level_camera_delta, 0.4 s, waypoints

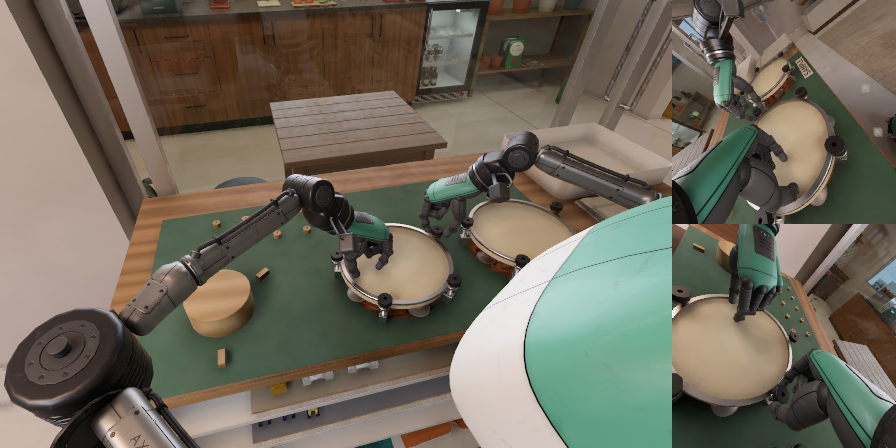R 207 488 568, 1 100 0, -91 1 41, 12, tips 15 28 125, 15 66 126, 7 43 74, -10 40 66, -21 39 60. L 56 497 468, 0 100 1, -91 0 -41, 20, tips 14 -21 124, 15 -70 125, 6 -43 74, -10 -40 66, -21 -39 60. Base. Camera 569, -1 64 77, 100 1 0

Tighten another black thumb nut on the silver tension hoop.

R499503503500500500488t501514497i502484496m500500495r500500496l500500497 L498518500499500500501t501500501i499496501m500500500r500500500l500500500
